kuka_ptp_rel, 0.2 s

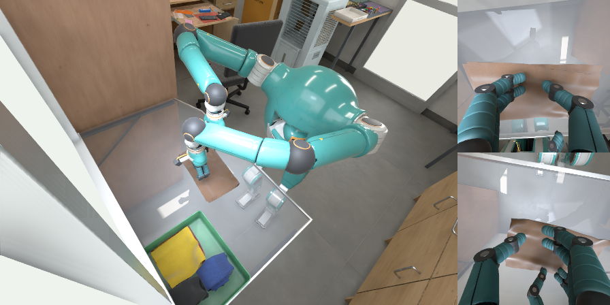R joints 125 78 -88 129 104 -79 -20, 395 -175 899, -1 2 -100, -10 99 2, 25, tips 0 -21 145, 12 21 146, -12 21 146. L joints 127 16 -87 58 -72 86 -35, 513 -123 871, -8 0 -100, -22 -98 1, 25, tips 0 22 145, 12 -21 147, -12 -21 146. Torso joints 381. Base. Camera 814 227 1574, -50 -38 -78, -71 69 12

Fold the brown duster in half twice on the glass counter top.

R: PTP_REL {A1 1.92, A2 -1.66, A3 -1.93, A4 0.71, A5 -1.84, A6 1.17, A7 9.91}
R: GRIP(25.1)
L: PTP_REL {A1 -0.08, A2 -0.02, A3 -0.02, A4 -0.03, A5 -0.01, A6 -0.04, A7 -0.05}
L: GRIP(25.5)
